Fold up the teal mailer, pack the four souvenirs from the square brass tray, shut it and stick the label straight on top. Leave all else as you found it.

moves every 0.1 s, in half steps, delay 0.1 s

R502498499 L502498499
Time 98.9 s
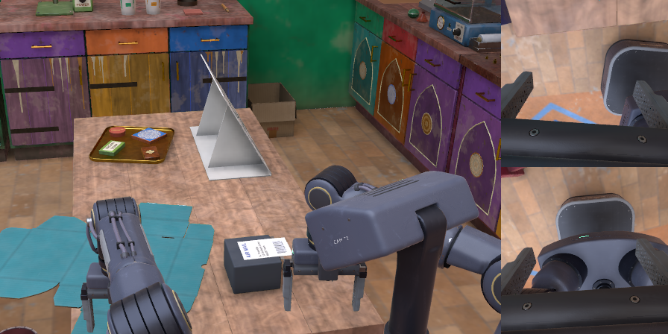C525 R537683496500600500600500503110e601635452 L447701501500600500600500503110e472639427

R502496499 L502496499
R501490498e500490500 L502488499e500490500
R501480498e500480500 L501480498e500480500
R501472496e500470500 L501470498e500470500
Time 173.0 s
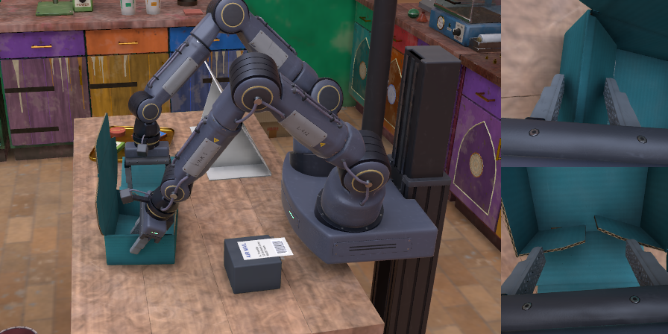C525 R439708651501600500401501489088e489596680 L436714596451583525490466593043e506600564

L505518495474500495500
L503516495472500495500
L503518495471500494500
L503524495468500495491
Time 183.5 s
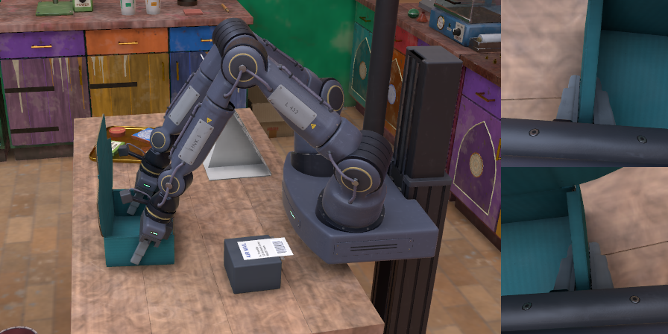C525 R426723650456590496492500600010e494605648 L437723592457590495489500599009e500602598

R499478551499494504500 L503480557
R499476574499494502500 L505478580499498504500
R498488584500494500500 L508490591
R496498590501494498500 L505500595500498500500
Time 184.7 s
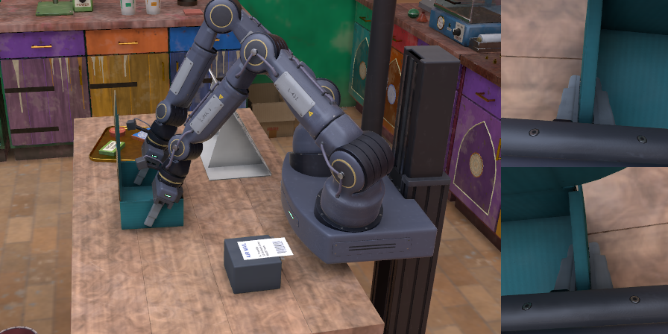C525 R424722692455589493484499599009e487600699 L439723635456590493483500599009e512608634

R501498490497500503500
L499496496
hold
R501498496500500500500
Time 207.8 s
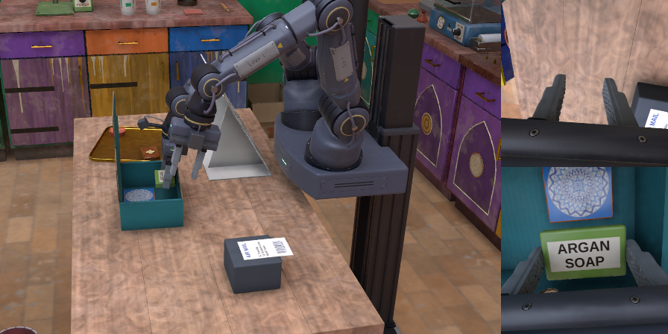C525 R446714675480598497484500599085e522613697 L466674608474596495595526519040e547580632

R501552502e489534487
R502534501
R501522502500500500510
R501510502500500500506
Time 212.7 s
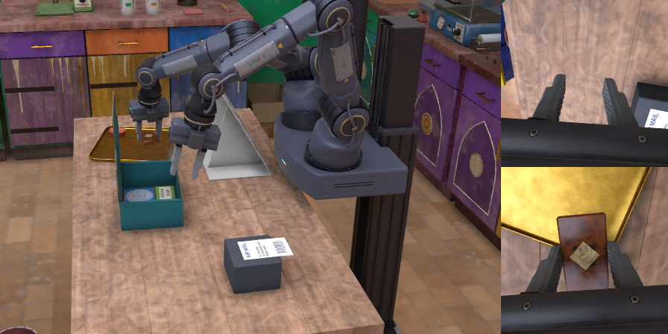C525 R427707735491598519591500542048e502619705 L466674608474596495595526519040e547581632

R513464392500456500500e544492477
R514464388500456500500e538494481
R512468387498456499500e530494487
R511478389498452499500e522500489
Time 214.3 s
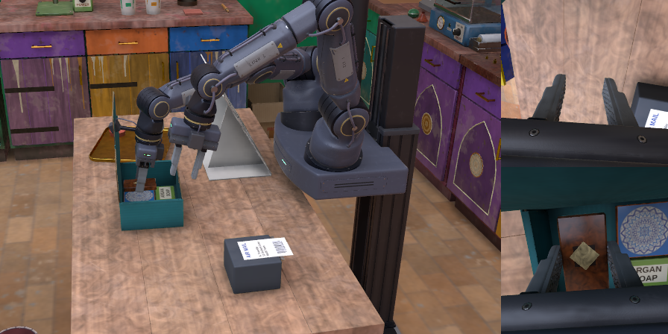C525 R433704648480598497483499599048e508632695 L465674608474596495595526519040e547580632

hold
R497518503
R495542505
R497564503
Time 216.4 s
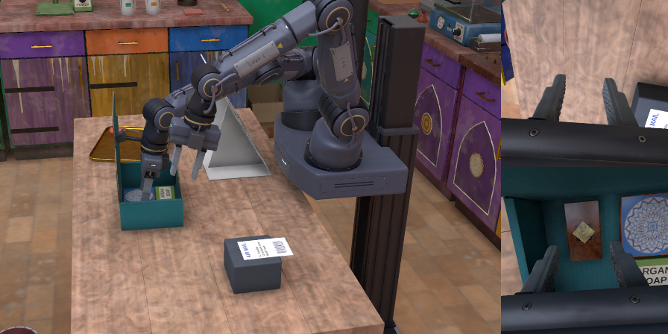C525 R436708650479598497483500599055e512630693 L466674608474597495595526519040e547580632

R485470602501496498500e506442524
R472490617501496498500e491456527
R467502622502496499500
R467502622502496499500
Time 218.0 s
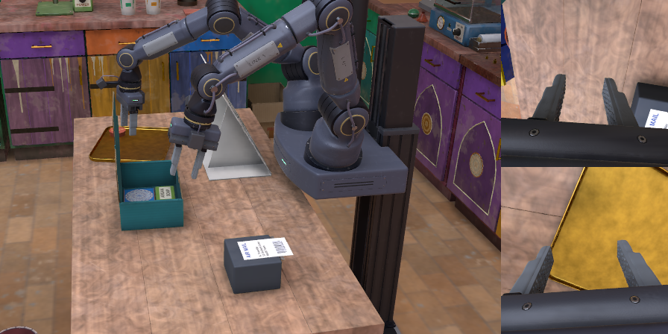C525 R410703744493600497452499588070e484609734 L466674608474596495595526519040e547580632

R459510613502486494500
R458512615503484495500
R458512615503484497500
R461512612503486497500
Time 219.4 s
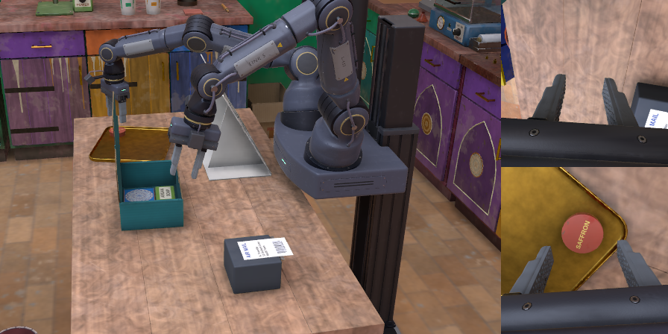C525 R394712787500600500436500577070e466631765 L466674608474596494595526519040e547580632

hold
hold
hold
R501518498
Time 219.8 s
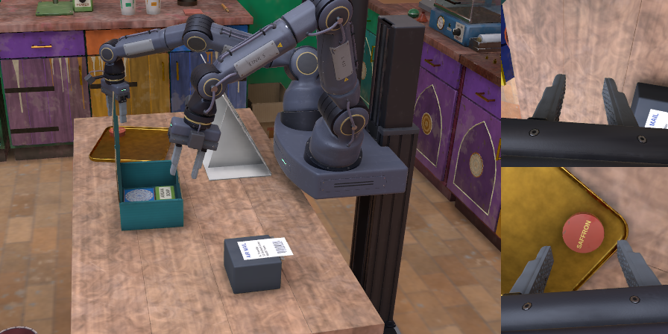C525 R394712787500600500436500577070e466631765 L466674608474596494595526519040e547580632

R499538496
R499548496
R499548498
R502538499
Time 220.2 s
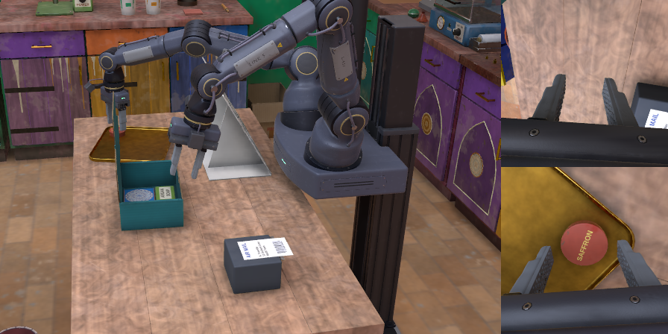C525 R393720786500600500436500577070e465635765 L465674608474596494595526519040e547580632

R502528499500500500478e497524497
R502512501e497518495
R502504501
hold
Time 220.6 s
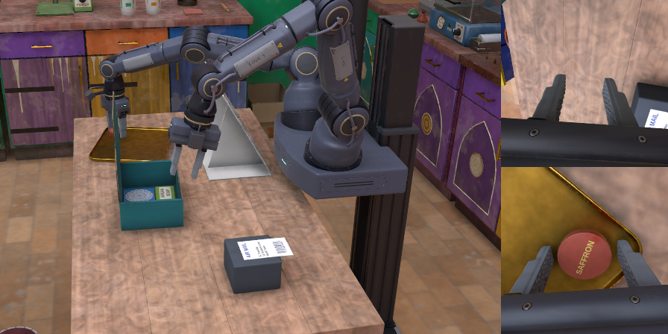C525 R393725786500600500436500577070e464640765 L466674608474597494595526519040e547580632

hold
hold
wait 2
R502494501
R502468501
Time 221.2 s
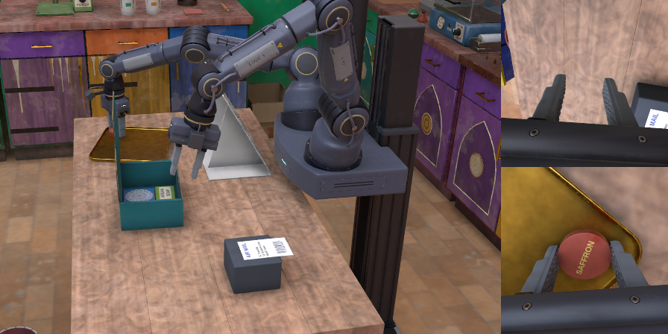C525 R393725786500600500436500577054e464640764 L466674608474596494595526519040e547580632

R505438495
R517422469500504500500
R531426438500508500500
R545444411500510500500
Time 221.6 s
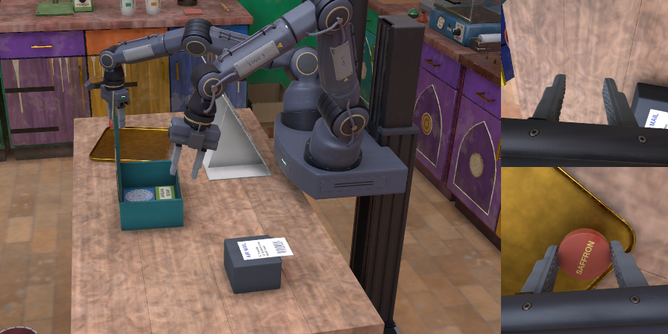C525 R394715783500600500436500577054e466632762 L466674608474596494595526519040e547580632

R553466394500512500500e539436415
R555480390501514498500
R555480389501514498500
R556480387500514500500
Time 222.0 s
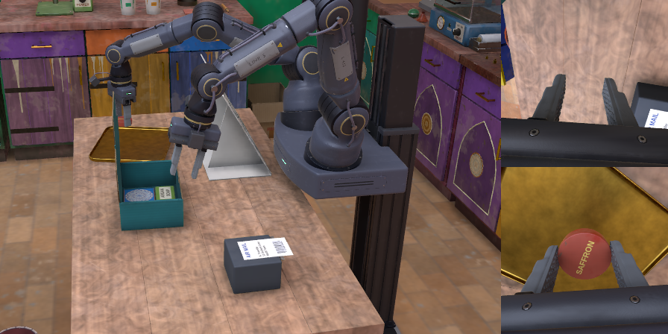C525 R404706762500600500443500582054e475617745 L466674608474597494595526519040e547580632

R556480387500514500500e553470427
R555482390500512500500e550480431
R555482389500512500500e553482436
R553482388500512500500e552488439
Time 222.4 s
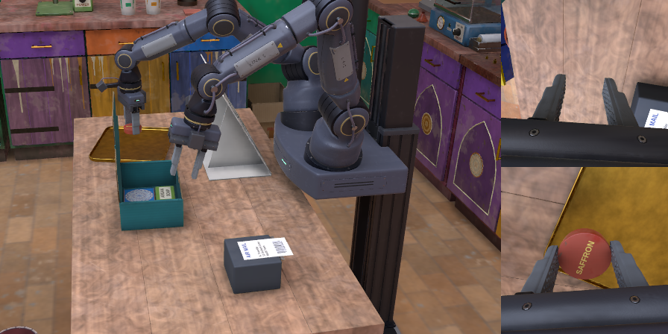C525 R416703738500600500452500588054e486609730 L466674608474597494595526519040e547580632

R551484389498512499500e548496445
R550486385498510499500e546502446
R548490384498508499500e543508447
R545492386500508500500
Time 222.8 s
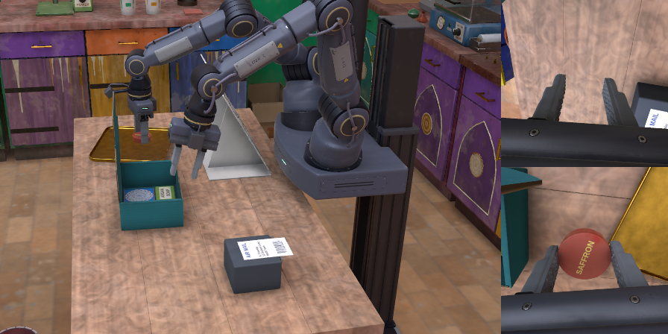C525 R426699713500600500460500592054e498607717 L466674608474597495595526519040e547581632

R543492387500510500500
R546494384498510499500
R550496385498512499500e535528456
R552498386500514500500e535534454
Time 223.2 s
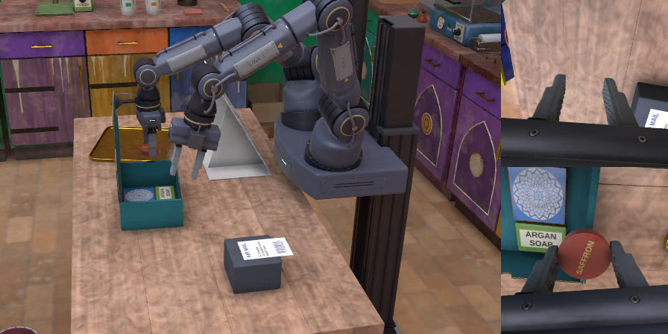C525 R436698688500600500466500594054e506610708 L466674608474596495595526519040e547580632

R551500387500516500500e530538458
R551500389498516499500e522540465
R547504395498516499500
R534520420498512499500
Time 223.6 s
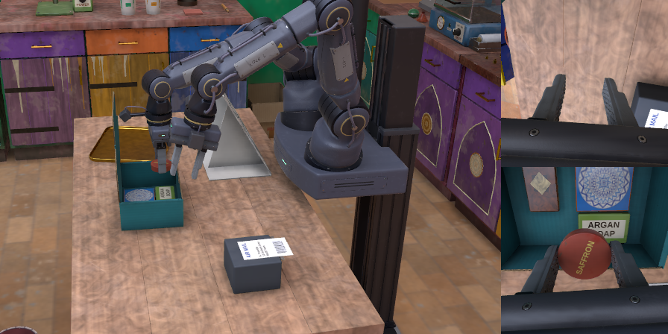C525 R446698664500600501477499597054e513618698 L466675608474596495595526519040e547580632

R514536456500506500500
R502528484
R501508498
R501498502
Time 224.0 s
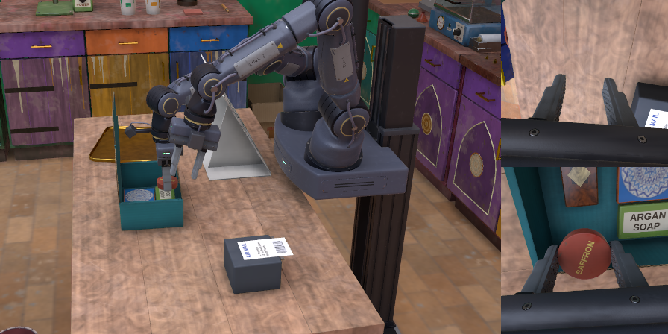C525 R451704652500600501483499599054e513626695 L465675608474597495595526519040e547580632

hold
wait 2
R501498504
R500498506
hold
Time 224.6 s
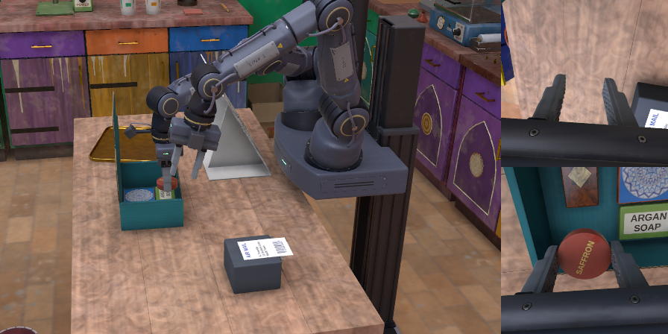C525 R451704652500600501483499598054e513626695 L466674608474596495595526519040e547580632

hold
hold
R501518502
R500542500
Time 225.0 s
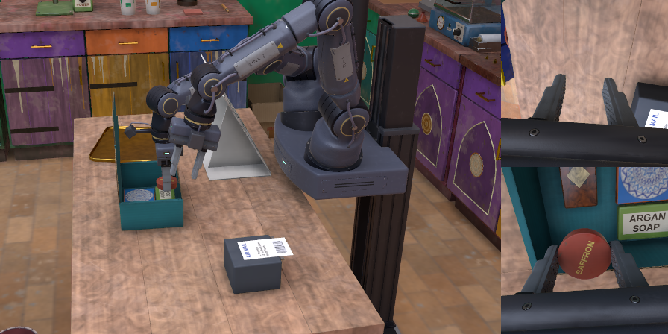C525 R450704652500600501483499598054e513625695 L466674608474596495595526519040e547580632

R501564502
R501574502498502501500
R501568502
R501552502e494536490
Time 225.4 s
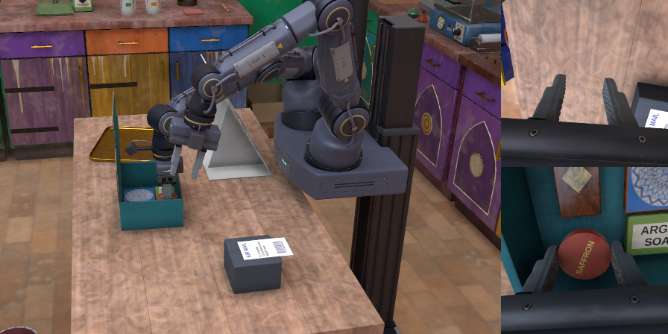C525 R450718652500600500484500599054e512631694 L466674608474596495595526519040e547580632

R501536502
R502522501500500500510
R502510501500500500508
R501500502
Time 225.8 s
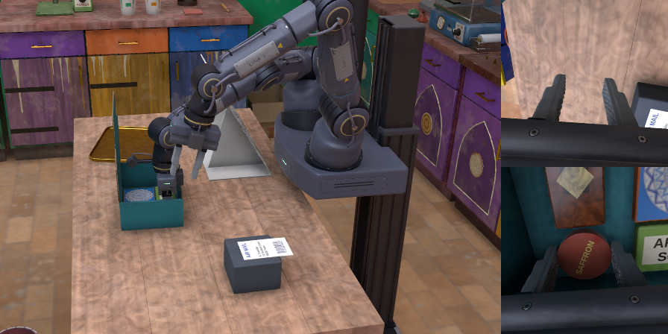C525 R450725652500600500484500599054e511637692 L466674608474596495595526519040e547580632

hold
R501494502
R501470502
R503442503
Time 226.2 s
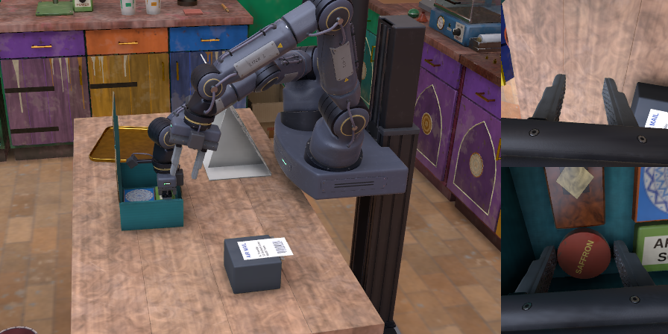C525 R450725652500600500484500599062e511637692 L466674608474596495595526519040e547580632

R506412502
R510398503
R511406505
R509426505e512470508
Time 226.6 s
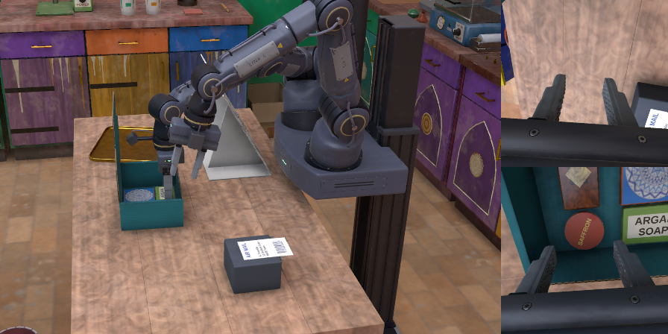C525 R451706652500600500484500599062e513627694 L466674608474596495595526519040e547580632

R505458503
hold
hold
hold
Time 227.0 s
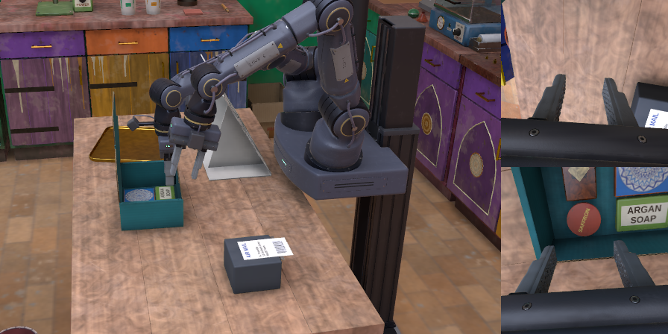C525 R452699652500600500484500599062e516622695 L466674608474596495595526519040e547581632

hold
hold
R504500501
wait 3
B500505499
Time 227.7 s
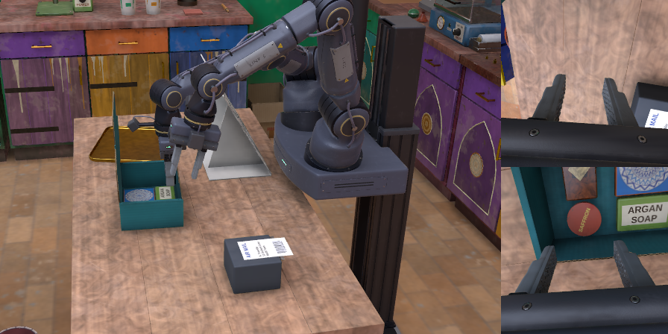C525 R452700652500600500484500599062e516622695 L466674608474596495595526519040e547581632

B499517497
B499532494
B499542493
B499540493
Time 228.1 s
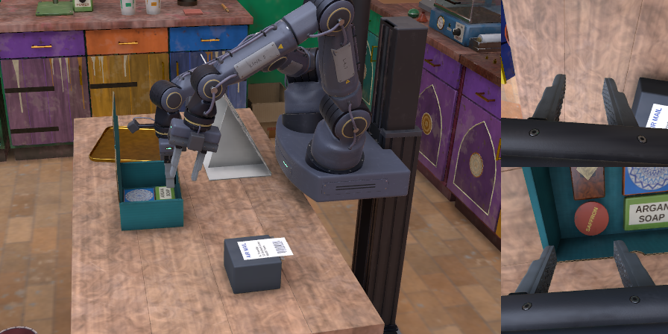C525 R453699649500600500484500599062e517622689 L466674605474596494595526518040e547581626

B499527495
hold
hold
hold
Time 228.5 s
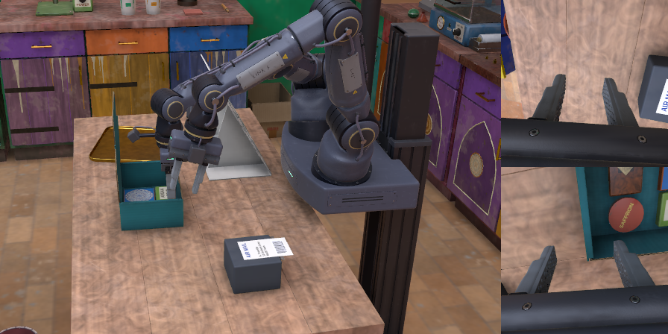C525 R455700636500600500486500599062e519622678 L467675591474596495595526517040e549581614

hold
hold
hold
hold
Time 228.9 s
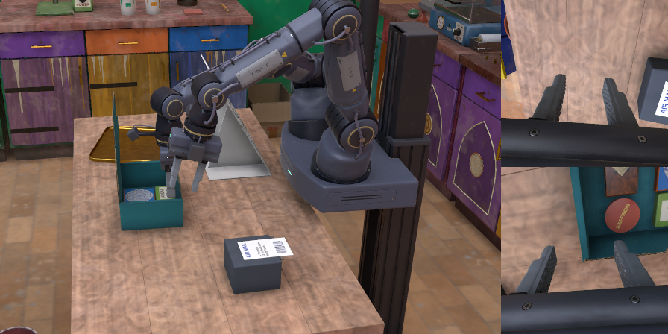C525 R455700637500600500486500599062e519622678 L467674592474596495595526517040e549581615

R493482527495488503474 L485484525499500502496
R482462551490474508500 L466472549499500504500
R473444576485464510500 L450458571499500504500
R468434589482456514500 L440450583498500506500
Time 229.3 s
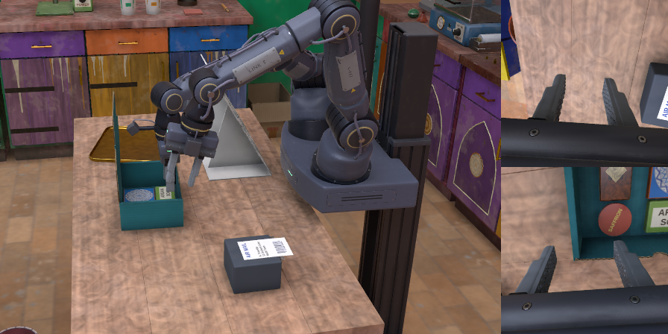C525 R453696641498600496477503597062e520616681 L463672596473596495595527517038e548580616

R466430596482452514500e497412574 L434446590498500506500
R466430596482450514500e488422582 L434446592498502508500
R464432594484452514500 L435444586499502510500
R460430595482450514500 L436440584499500512500
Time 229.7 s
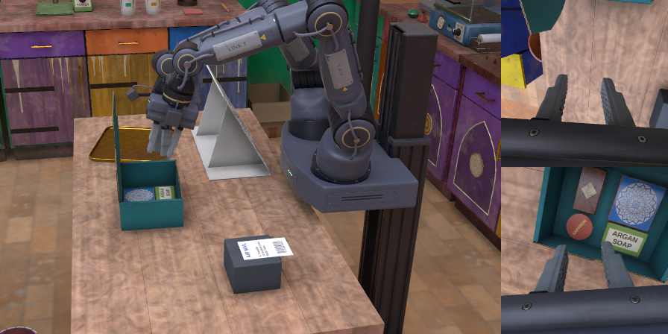C525 R446682660492598481446512583036e520597696 L450661614469595494594531516036e542580621

R454430593481448516500 L433442586499500512500
R447436589479446515500 L429448585497500512500
R440438583479444515500e445494589 L431456587498500508500
R435444580479444517500e437510578 L434462590498500506500
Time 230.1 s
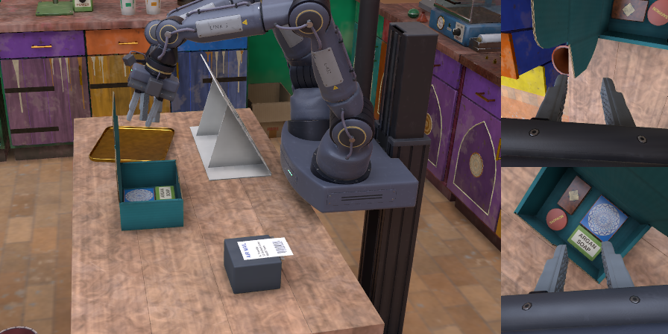C525 R436668680492593464417514555036e512587719 L435649632461592493591539516036e534581628

R432462581479442517500e426528573 L444474601
R432486581477442517500e413550568 L456488610
R435520580477444515500e407574562 L463496614499502502500
R439544573479448515500e406592555 L466498611
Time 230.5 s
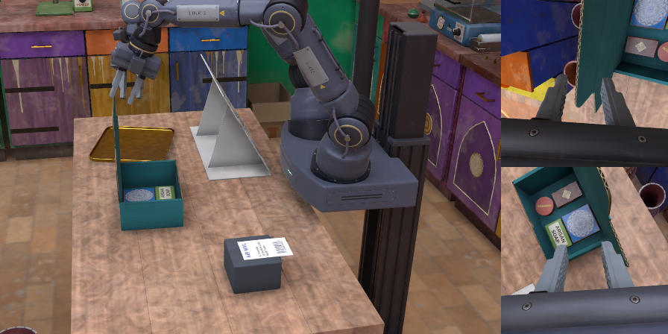C525 R421660697501585447401509513036e497592735 L422644654459591492590541515036e522585639

R457556542484462512500 L472500596
R479552507492480508500 L481500571
R496530491497492503500 L494498538
R502510494 L501498513
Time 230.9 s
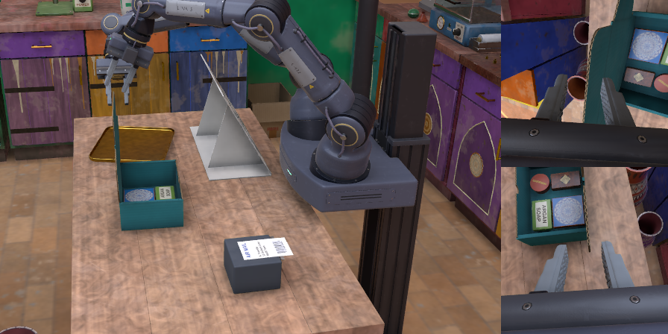C525 R411670707510579439401501484036e482607743 L416644674459591492590542514036e514591651

hold
hold
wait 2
R503498497 L503498497
hold
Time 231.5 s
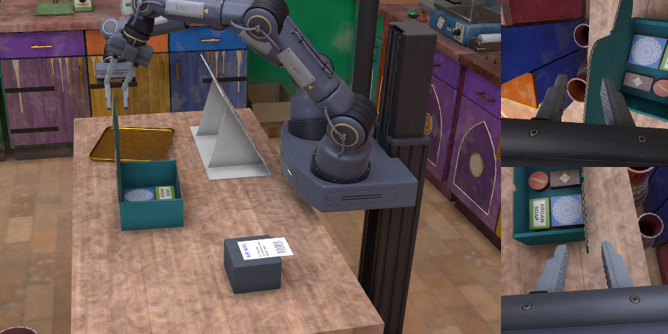C525 R411672706510579439401500484036e482608743 L415644676459591493590542514036e513591652

R503498497 L503498497
hold
hold
hold
R503508490 L501510498
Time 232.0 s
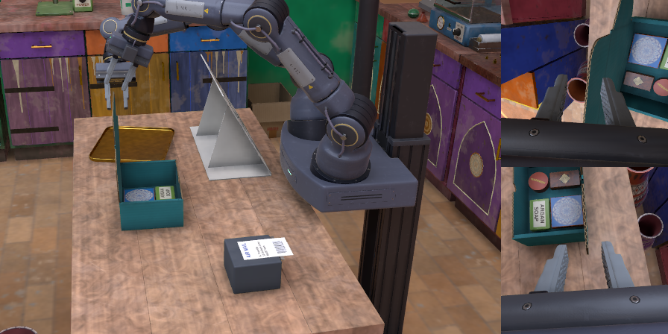C525 R411672706510579439401500484036e482608743 L415644676459591493590542514036e514591652

R505518483 L497522495
R507528473 L495534495
R508534471 L495540497
R507532473 L496538499
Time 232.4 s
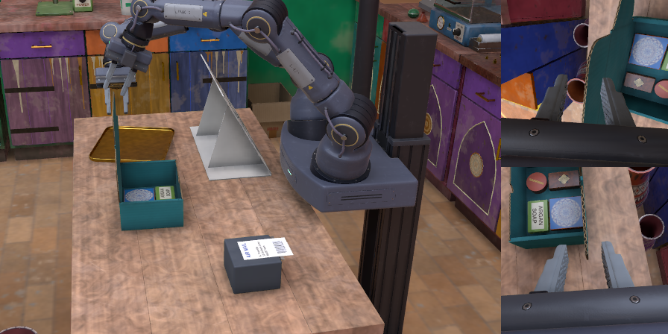C525 R411675703510579439401500484036e481609741 L414648675459591493590542515036e513592652

R505524481500500500464 L498528499
R503512488 L502516499
R503504497 L502504499
hold
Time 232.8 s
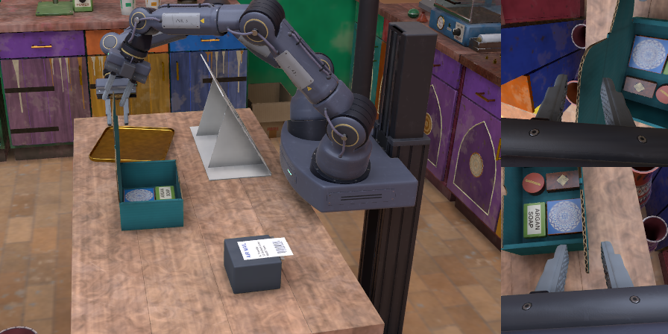C525 R412681699510579439401500484035e481611739 L414655675459591493590542514036e511593652

hold
hold
L504498499
L516504502
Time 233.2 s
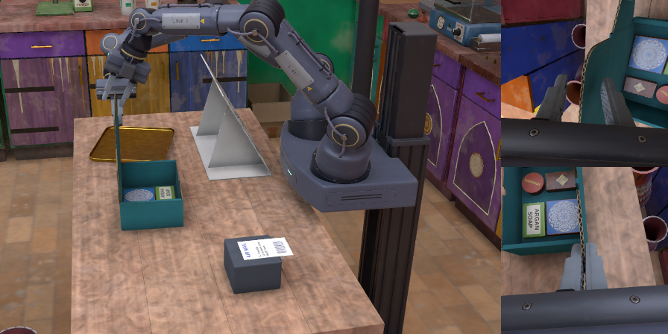C525 R412681698510579439401500484002e481611739 L413655675459591493590542514036e511593652

L532508505501498502500
L546512506501500504500
L556514509498500506500
L559526510498500506500
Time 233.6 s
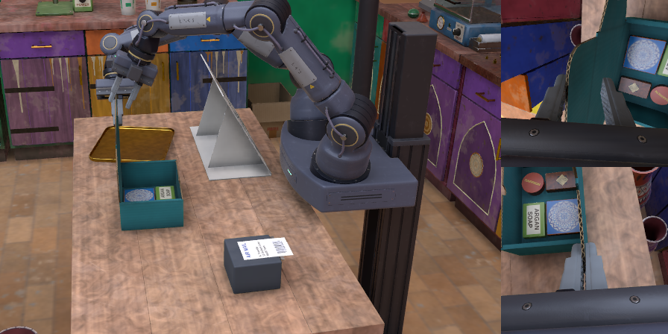C525 R412681698510579439401500484002e481611739 L417656676457590493589543515036e516589651

R501498498501500498500 L556538509498500508500
R501498498 L544550506498500508500
L534560503498500506500
L518566501498500506500
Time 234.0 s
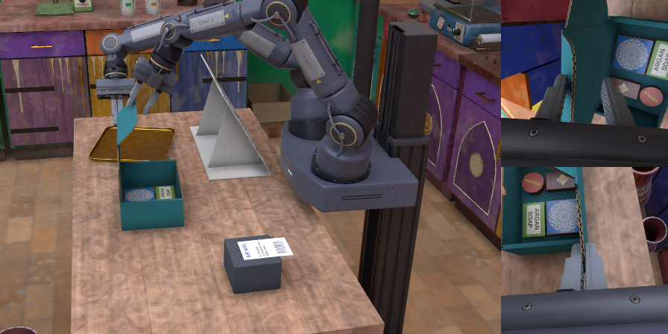C525 R412681698510579439401500483002e480611739 L429662678450586492585550514037e524583651

L507568498498500508500
L495566497498500508500
L486560496498498506500
L483548495498498506500
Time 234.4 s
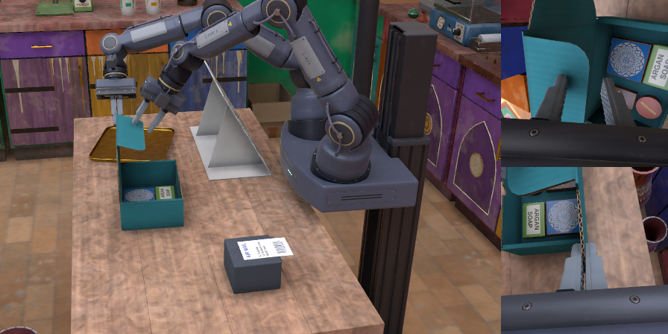C525 R412681698510579439401500483002e480611739 L431675678445583491582556514037e523584656

L483534495
L499504498499500496500
L515474500500500492500
L524442502501500490500
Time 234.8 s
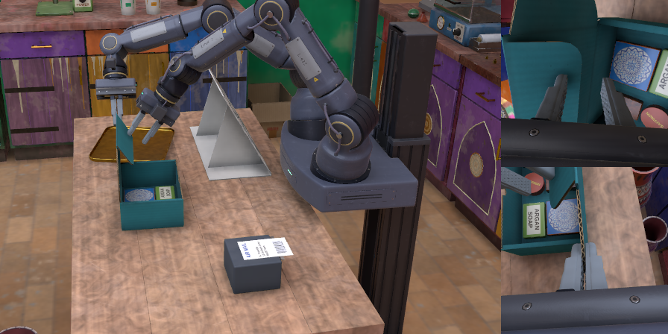C525 R412681698511579439401500483002e480611739 L428681678443582490581558514036e520587659

L522418502503500488500
L514402495
L503402482503502495500
L503426449510502492500
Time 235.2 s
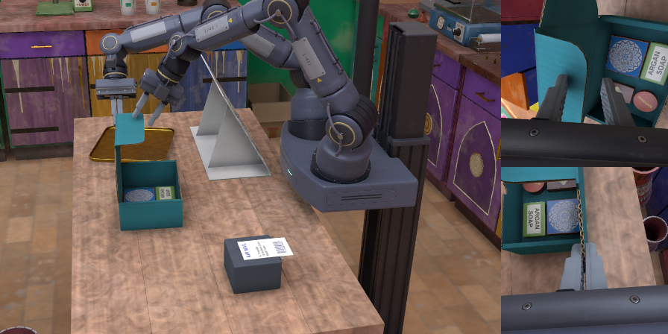C525 R412681698511579439401501483002e480611739 L432669678449585491584552514036e526582651

L507462415518502488500
L508488394522502487500
L510498395522504487500
L512500395522504487500
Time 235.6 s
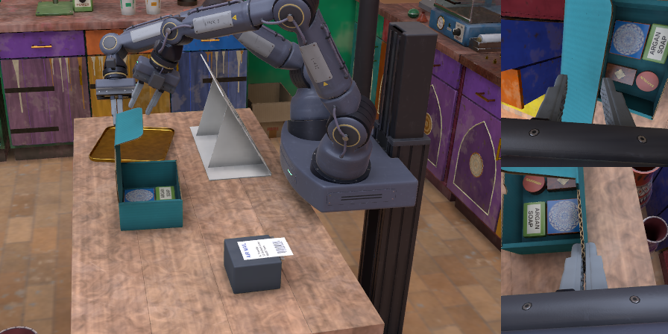C525 R412681698511579439401501483002e480611739 L432656665454589500587545518036e530581636

L510500393522504487500
L510502395522504487500
L510504395523504485500
L506508394525504484500
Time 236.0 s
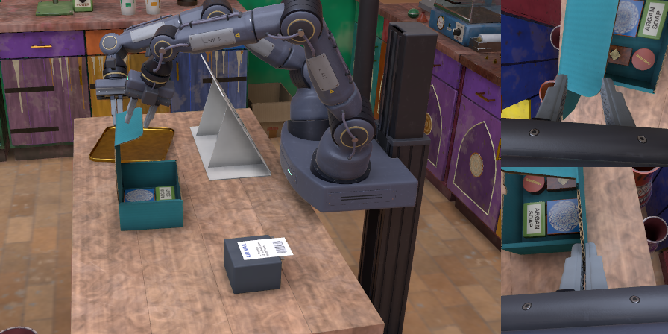C525 R412681698511579439401501483002e480611739 L434656639464592518592532522036e532584621

L499516402529506485500
L481538424536508483500
L466556451543512480500
L460562471541514480500
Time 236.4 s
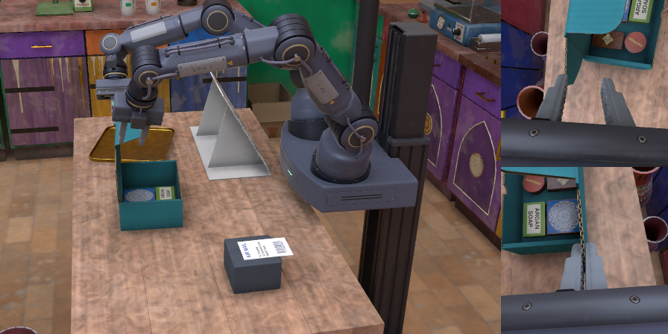C525 R412681698511579439401501483002e480611739 L433660619476589539596515523036e524596609

L467552485531512486500
L483530495519506493500
L496510501
hold
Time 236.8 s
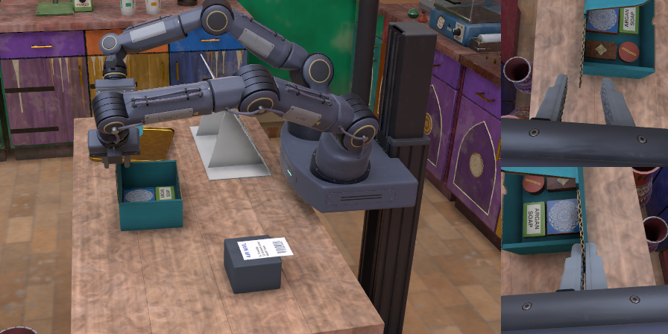C525 R412681698511579439401501483002e481611739 L426672614490579561599500517036e507621604

hold
hold
hold
R503498503 L503498503
R503498505 L503498505
